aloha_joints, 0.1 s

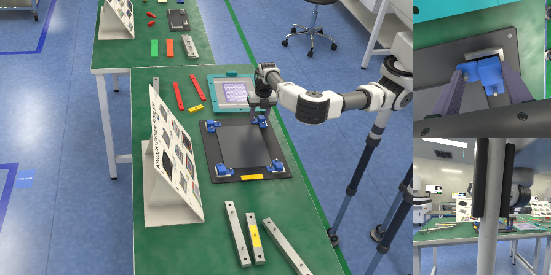R joints -23 97 102 114 88 76 1, 617 -242 840, 0 0 -100, -100 2 0, 49. Torso joints 630. Base. Camera 1099 1073 1905, -15 -74 -65, -99 16 5
[-0.404, 1.698, 1.780, 1.995, 1.541, 1.324, 0.014, 0.44, 0.630, 0.000, 0.000, 0.000]

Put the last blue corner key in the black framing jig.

[-0.401, 1.688, 1.794, 1.993, 1.556, 1.315, 0.012, 0.32, 0.630, 0.000, 0.000, 0.000]
